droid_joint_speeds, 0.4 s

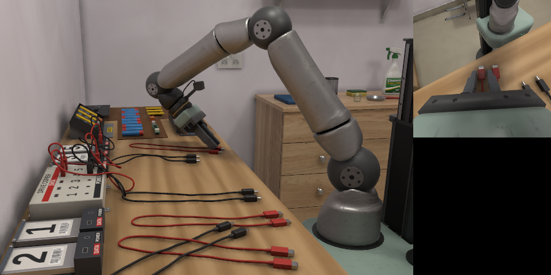R joints 31 28 -9 94 -8 101 -15, 319 -266 19, -64 29 -71, 41 91 0, 24. Torso joints 305. Camera 538 867 335, -17 -95 -25, -99 17 0

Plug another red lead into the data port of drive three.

[0.00, 0.00, 0.00, 0.01, 0.00, -0.01, 0.00, 1.00, 0.000]
